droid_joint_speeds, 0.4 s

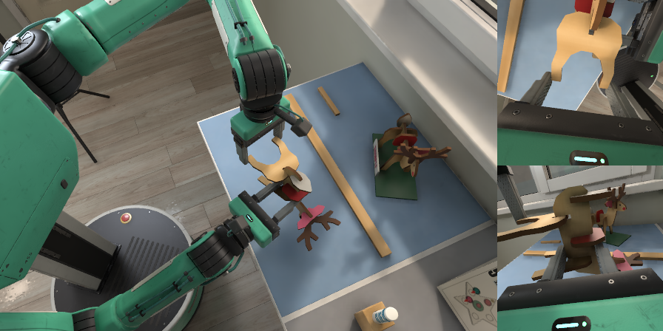R joints 18 -8 -37 102 33 -34 156, 581 197 127, 57 82 -1, 82 -57 0, 45. L joints 99 57 -92 117 98 -92 24, 507 264 183, -1 -3 -100, -58 -82 3, 86. Torso joints 576. Base. Camera 612 -102 798, -17 45 -88, 96 26 -6

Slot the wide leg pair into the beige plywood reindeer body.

[0.00, 0.00, 0.00, 0.00, 0.00, 0.00, 0.00, 0.68, -0.01, -0.06, 0.00, -0.06, 0.00, 0.00, 0.00, 0.31, 0.000, 0.000, 0.000, 0.000]
